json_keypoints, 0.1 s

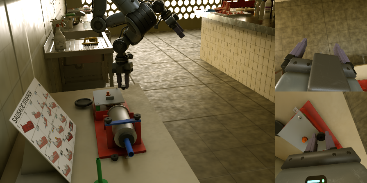R 149 -69 149, 0 0 -100, 98 -21 0, 29. L 466 275 347, 64 6 -77, -3 -99 -10, 94. Base. Camera 320 -1405 643, -7 93 -37, 100 6 -4
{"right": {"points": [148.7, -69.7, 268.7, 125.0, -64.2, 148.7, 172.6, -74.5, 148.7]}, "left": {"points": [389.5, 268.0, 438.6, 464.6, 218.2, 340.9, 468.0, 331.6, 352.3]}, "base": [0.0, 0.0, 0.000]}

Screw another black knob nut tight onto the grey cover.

{"right": {"points": [122.3, -25.8, 286.8, 105.1, -26.3, 166.8, 139.7, -24.5, 166.8]}, "left": {"points": [389.4, 268.1, 438.9, 464.5, 218.2, 341.3, 468.0, 331.6, 352.6]}}
